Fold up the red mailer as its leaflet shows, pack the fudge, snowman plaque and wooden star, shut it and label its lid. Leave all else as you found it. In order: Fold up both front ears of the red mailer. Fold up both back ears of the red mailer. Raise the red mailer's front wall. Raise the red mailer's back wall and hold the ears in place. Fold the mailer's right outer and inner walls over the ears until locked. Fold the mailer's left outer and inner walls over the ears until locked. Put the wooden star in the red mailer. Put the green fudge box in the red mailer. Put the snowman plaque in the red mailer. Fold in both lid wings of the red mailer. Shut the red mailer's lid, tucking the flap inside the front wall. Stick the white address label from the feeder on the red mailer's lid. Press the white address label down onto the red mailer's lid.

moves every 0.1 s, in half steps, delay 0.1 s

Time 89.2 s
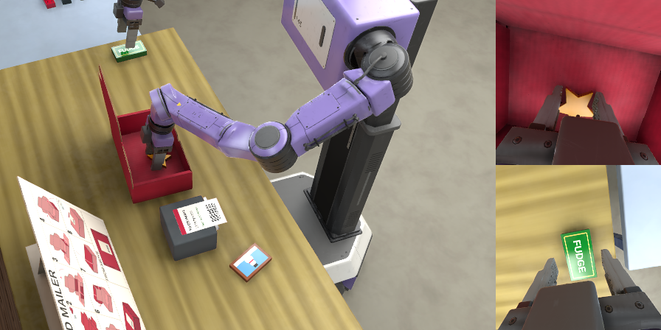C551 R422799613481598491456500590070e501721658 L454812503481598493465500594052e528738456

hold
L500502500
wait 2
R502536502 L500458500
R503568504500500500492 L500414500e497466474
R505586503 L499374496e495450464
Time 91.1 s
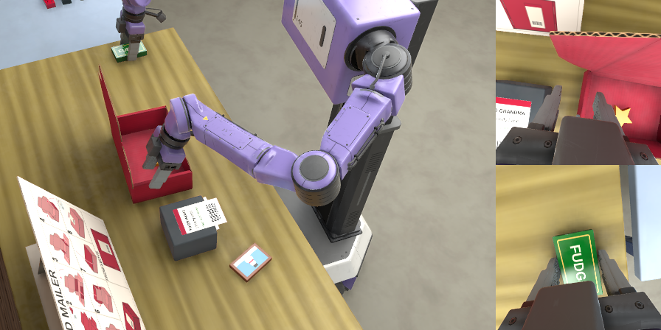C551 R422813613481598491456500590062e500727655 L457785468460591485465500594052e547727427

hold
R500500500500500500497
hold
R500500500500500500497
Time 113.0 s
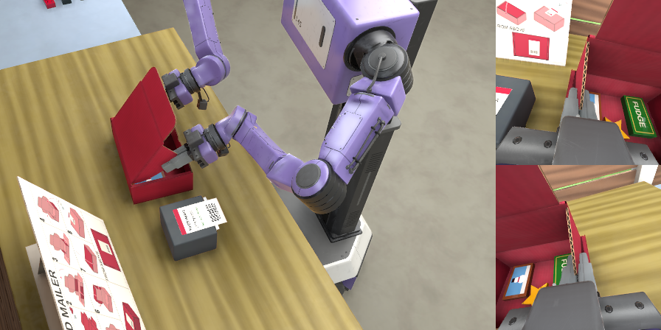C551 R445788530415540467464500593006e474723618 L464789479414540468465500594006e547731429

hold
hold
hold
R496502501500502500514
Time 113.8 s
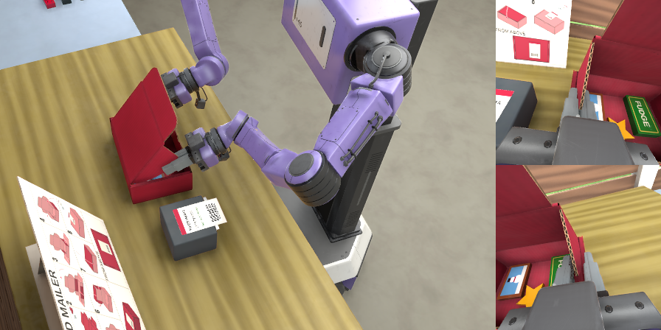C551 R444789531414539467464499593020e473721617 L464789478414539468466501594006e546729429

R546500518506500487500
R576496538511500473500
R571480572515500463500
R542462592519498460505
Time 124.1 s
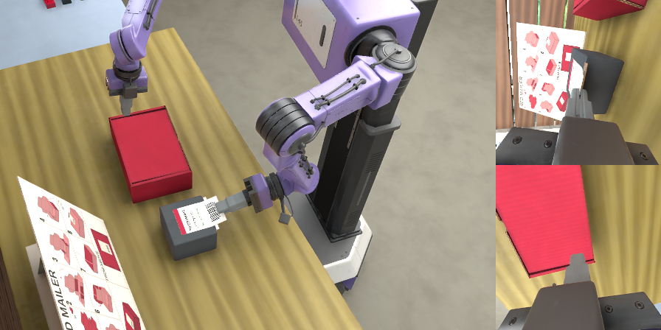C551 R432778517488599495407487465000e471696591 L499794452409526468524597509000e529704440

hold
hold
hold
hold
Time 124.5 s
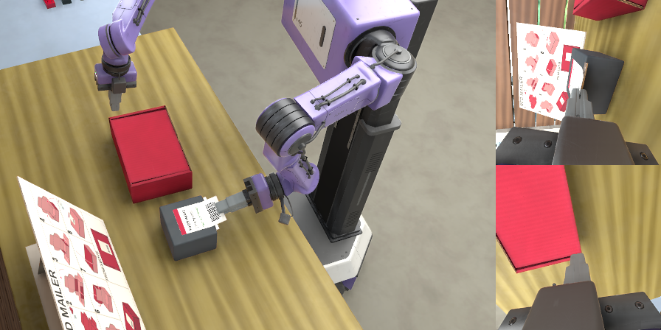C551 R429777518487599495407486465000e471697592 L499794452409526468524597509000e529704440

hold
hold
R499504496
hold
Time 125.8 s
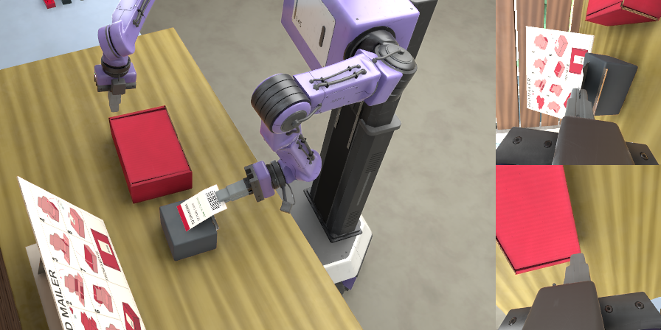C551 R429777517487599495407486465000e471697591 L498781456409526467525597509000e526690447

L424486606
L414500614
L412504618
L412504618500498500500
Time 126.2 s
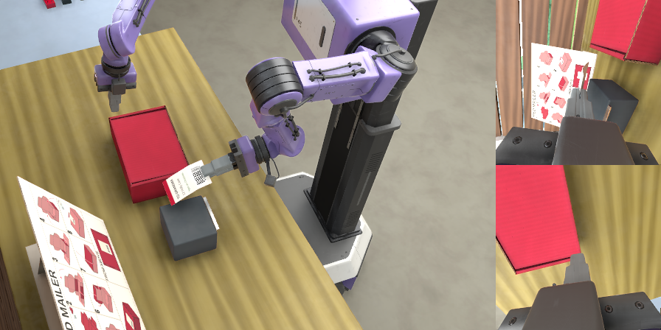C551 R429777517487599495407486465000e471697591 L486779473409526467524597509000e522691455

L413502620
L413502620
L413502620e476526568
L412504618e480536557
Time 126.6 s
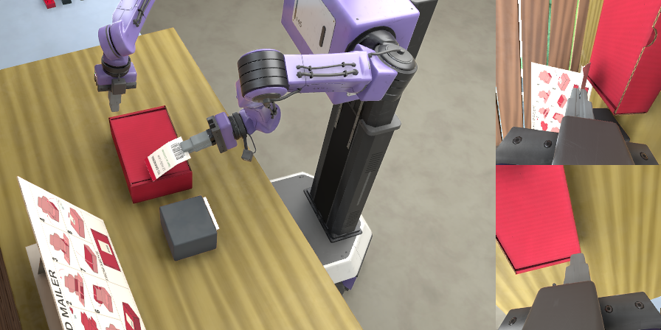C551 R429777517487599495407486465000e471697592 L472779491410526465524597509000e517694466

L412502618502500500500e483540558
R500502500 L417502611e485536562
L440502583
hold
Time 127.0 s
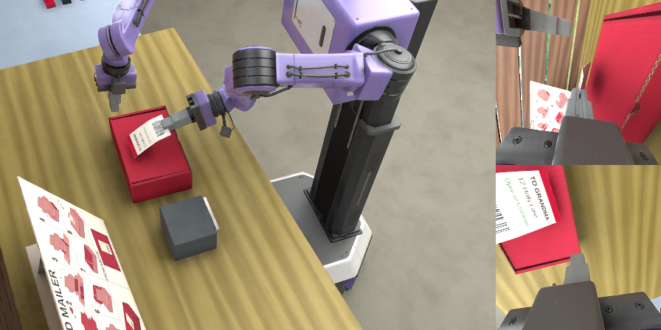C551 R429777517487599495407486465000e471697591 L459779509410526465524597509000e514700476

hold
hold
hold
hold
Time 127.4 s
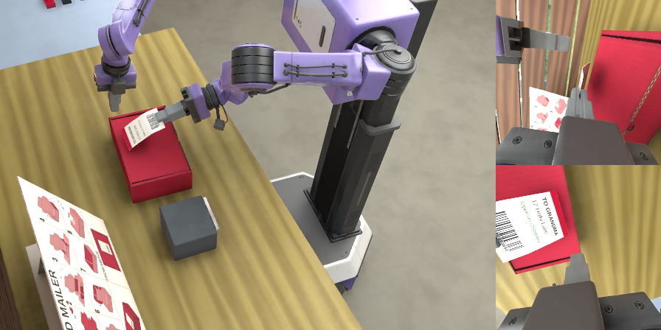C551 R429777517487599495407486465000e471697592 L457779511410526465524597510000e514701477

hold
L507520503500504500500
R501506496 L513540504500508500500
R514524475 L517556505
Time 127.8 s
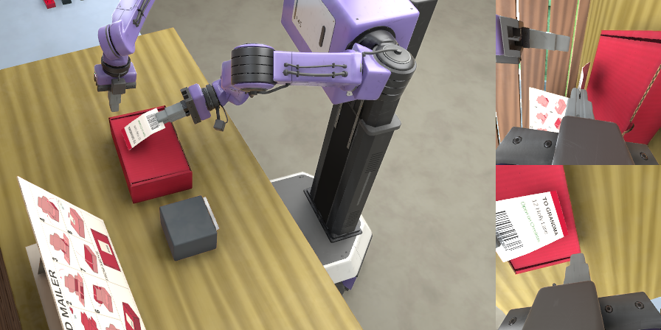C551 R429777517487599495407486465000e471697591 L458781511409526467524597509000e514702477

R525544450 L515560505
R538562432 L513558504e503570485
R540570423 L513554504
R535570436 L510540500
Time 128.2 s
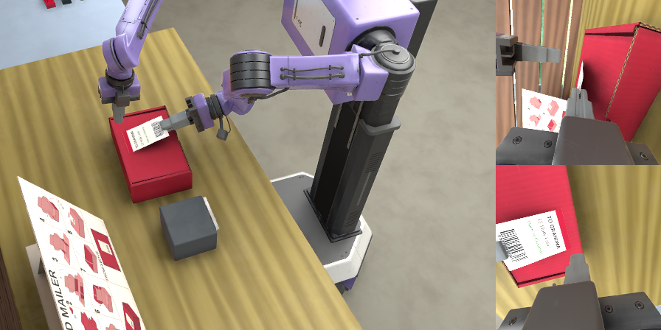C551 R433785509487599495407486465000e472701583 L460790512409526469524597509000e514710477

R526566454e512544455 Le503522493
R514556477
R506542491 L500502502500500500510
R502526498 L500498502500500500508
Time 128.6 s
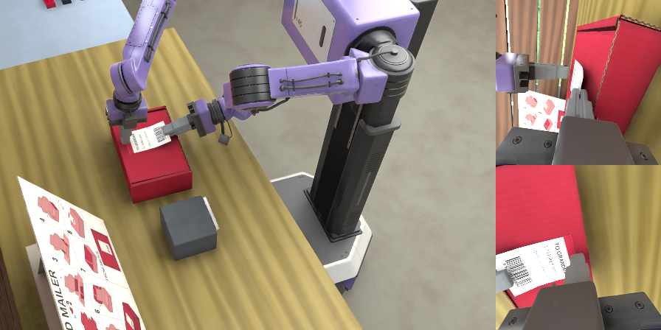C551 R436794503487599495407486465000e474708577 L461793512409526469524597509006e515714477

L500494500500500500508
L500492500
L507490503
L540488517501496494500
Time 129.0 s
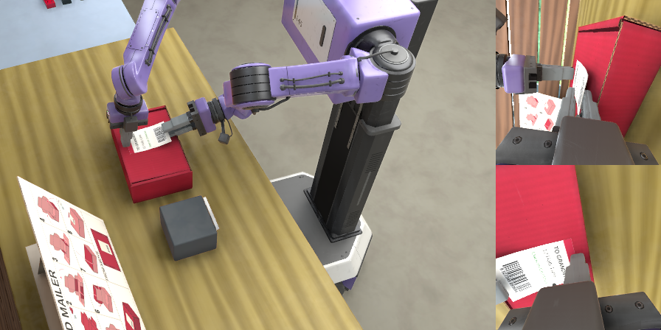C551 R436795503487599495407486465000e474708576 L461791512409526469524597509014e515713476

L571492529502492489500
R500506500 L573524529
L546560520
R507506503 L513570506502498498500e507556515
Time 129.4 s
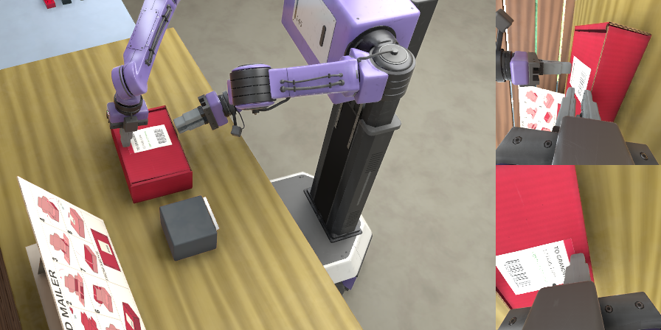C551 R436795503487599495407486465000e474708576 L471793516411530466529595510014e515716477

R515506505 L494558499e507546507
R531508512 L491532496e506528497
R546508518 Le503512495
R555508522
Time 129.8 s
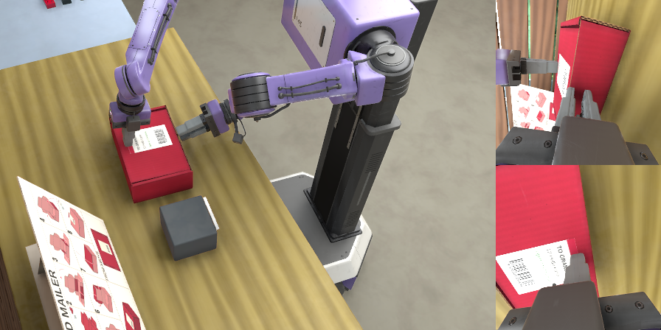C551 R440795504486599495407485465000e473706579 L470799516411530466528595511014e516722478

R557508524
R557508524
R559508523
R561510523e496482521
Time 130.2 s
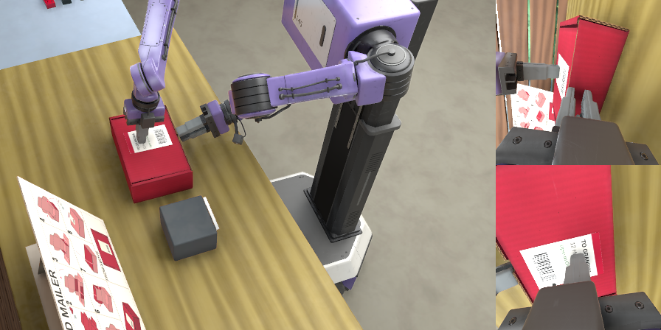C551 R448795507486599495408485465000e472702582 L470800516411530466528595511014e516722478

R559508523e496484523
R559508523e496488523
R557508522e497488519
R542508517e498492513
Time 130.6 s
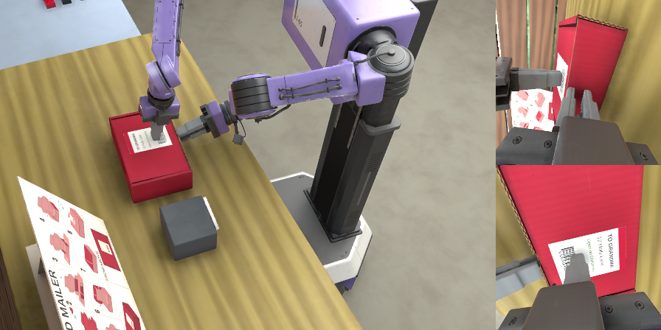C551 R457796511486599495408485465000e471699586 L470800516411531466529595511014e516722478

Re499496506
hold
hold
hold
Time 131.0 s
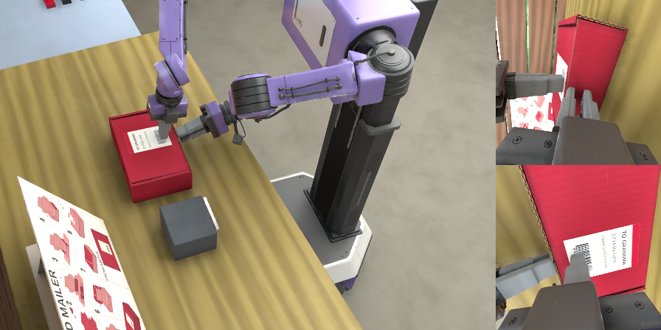C551 R460796512486599495408485465000e471699587 L470800516411531466529595511014e516722478

hold
R500472510500500498510 L516474497500500500509
R497440519500500498532 L533446492500500500528
R489418537 L542418476e499452443
R483414552500498500524 L540406464500500500519
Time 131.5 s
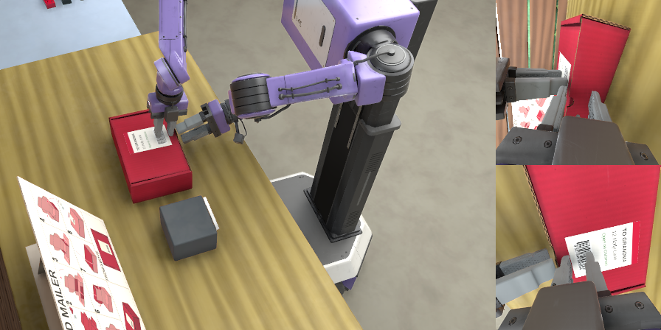C551 R460793513487599495407486465032e471696588 L472797515411531466529595511042e516720476

R480422565 L535402451
R477428570502500500524 L530400443500500502520
R475430572e512464583 L528400442e520420425
R477434570 L526404444e525422430
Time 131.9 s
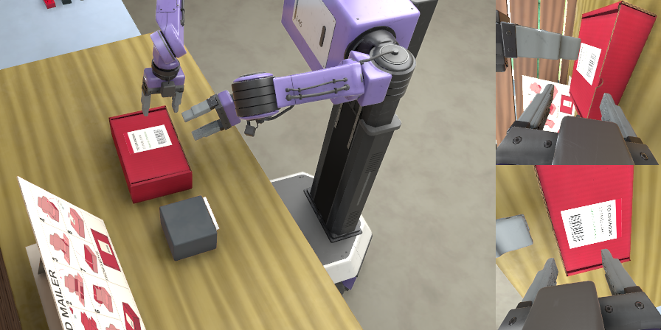C551 R457778523487599494408486465080e472686603 L479781508411532466529595511081e517706463

R483452550 L521428459e523446447
R491474528
R496492511 L504486491498498500500
hold
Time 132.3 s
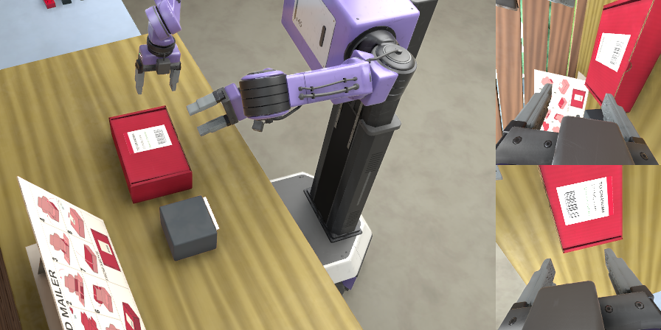C551 R455771531487599495407486465080e474684610 L482769502411531467529595511081e520699456

R498502500500500500500
L500502500
hold
hold
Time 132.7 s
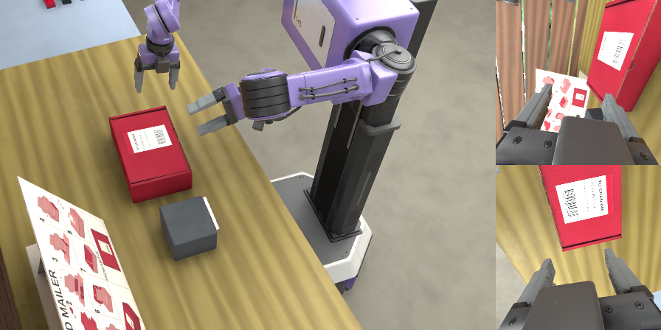C551 R454771531487599495407486465080e474684610 L482769502411531466529595511081e520700456

hold
hold
hold
hold
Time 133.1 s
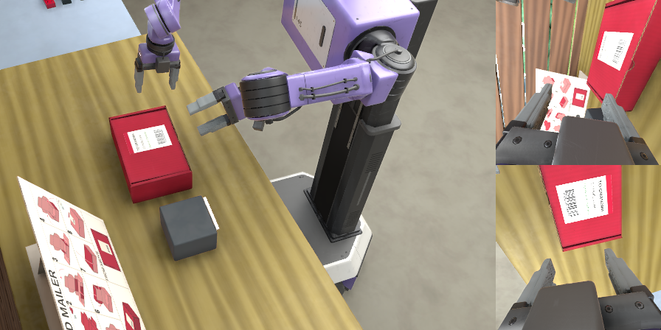C551 R454771531487599495407486465080e474684610 L482769502411531466529595511081e520700456

hold
hold
hold
hold
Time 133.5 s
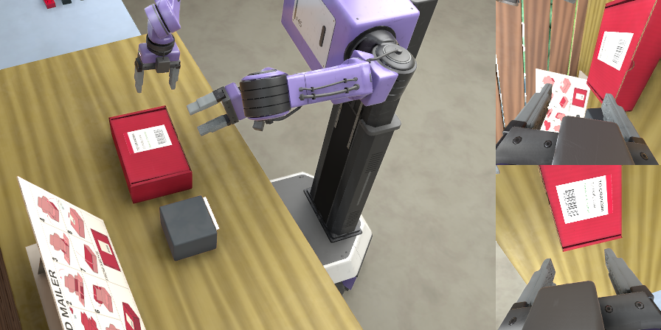C551 R454771531487599495407486465080e474684610 L482769502411531466529595511081e520700456

hold
hold
hold
hold
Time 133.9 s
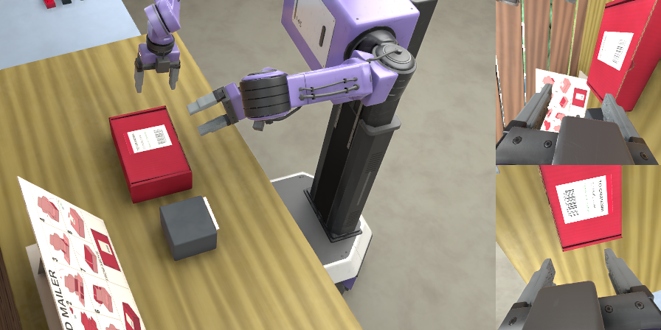C551 R454771531487599495407486465080e474684610 L482769502411531466529595511081e520700456

done
